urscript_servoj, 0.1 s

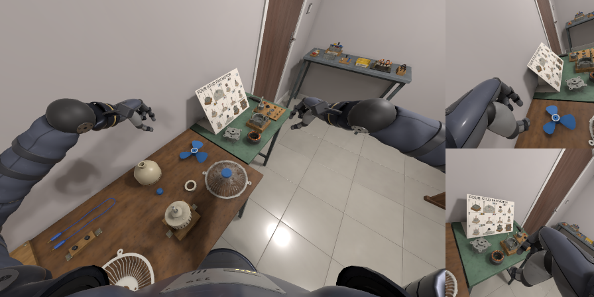R joints 74 75 -70 126 50 -52 66, 541 -249 372, 30 26 -92, 95 -1 31, 14, tips 15 26 125, 15 68 126, 7 43 74, -10 40 66, -21 40 59. L joints 35 62 -22 128 50 -70 49, 531 252 370, 28 -23 -93, -96 2 -29, 14, tips 15 -26 124, 15 -67 126, 6 -43 74, -10 -41 66, -21 -39 59. Torso joints 805. Base. Head 0 50. Camera 128 0 712, 64 0 -77, 0 -100 0
servoj([1.2845, 1.3049, -1.2161, 2.2022, 0.8756, -0.9152, 1.1453]) # right
rq_move(217) # right
set_thumb([0.015, 0.026, 0.125]) # right
set_index([0.015, 0.068, 0.126]) # right
set_middle([0.007, 0.043, 0.074]) # right
set_ring([-0.010, 0.040, 0.066]) # right
set_little([-0.021, 0.040, 0.059]) # right
servoj([0.6180, 1.0749, -0.3882, 2.2254, 0.8686, -1.2164, 0.8533]) # left
rq_move(217) # left
set_thumb([0.015, -0.026, 0.124]) # left
set_index([0.015, -0.067, 0.126]) # left
set_middle([0.006, -0.043, 0.074]) # left
set_ring([-0.010, -0.041, 0.066]) # left
set_little([-0.021, -0.039, 0.059]) # left
set_torso([0.805])
set_base([0.000, 0.000, 0.0000])
set_head([0.0013, 0.8710])

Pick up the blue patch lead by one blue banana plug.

servoj([1.2849, 1.3047, -1.2158, 2.2031, 0.8749, -0.9168, 1.1461]) # right
rq_move(216) # right
set_index([0.016, 0.068, 0.126]) # right
servoj([0.6171, 1.0757, -0.3876, 2.2259, 0.8688, -1.2160, 0.8535]) # left
rq_move(218) # left
set_base([0.000, 0.000, 0.1059])
set_head([0.0009, 0.8697])
